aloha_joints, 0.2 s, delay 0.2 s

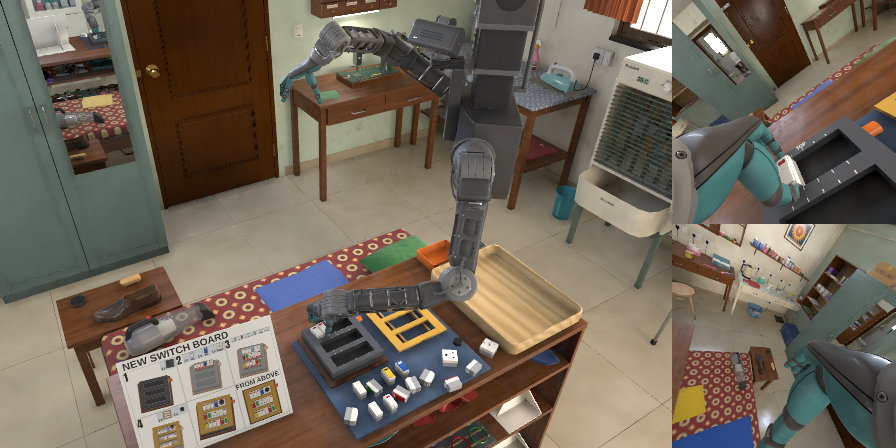R joints 123 8 -90 68 -93 88 -120, 587 39 689, 0 0 -100, 100 0 0, 96, tips 15 -12 123, 21 106 124, 4 106 125, -13 107 122. L joints -3 37 6 82 71 -67 -67, 456 437 82, 0 1 -100, -65 76 1, 24, tips 15 -19 124, 14 -72 125, 6 -45 63, -10 -43 56. Torso joints 540. Base. Camera 225 1666 1380, 12 -81 -58, -99 -15 0
[-0.045, 0.652, 0.101, 1.428, 1.242, -1.174, -1.178, 0.25, 0.015, -0.019, 0.124, 0.014, -0.072, 0.125, 0.006, -0.045, 0.063, -0.010, -0.043, 0.056, 2.148, 0.145, -1.565, 1.190, -1.631, 1.541, -2.097, 1.00, 0.015, -0.012, 0.123, 0.021, 0.106, 0.124, 0.004, 0.106, 0.125, -0.013, 0.107, 0.122, 0.540, 0.000, 0.000, 0.000]

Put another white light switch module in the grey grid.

[-0.047, 0.638, 0.091, 1.405, 1.233, -1.155, -1.189, 0.10, 0.020, -0.056, 0.112, 0.021, -0.035, 0.110, 0.006, -0.045, 0.063, -0.010, -0.043, 0.056, 2.149, 0.147, -1.565, 1.191, -1.631, 1.543, -2.097, 1.00, 0.015, -0.012, 0.123, 0.021, 0.106, 0.124, 0.004, 0.106, 0.125, -0.013, 0.107, 0.122, 0.539, 0.000, 0.000, 0.000]
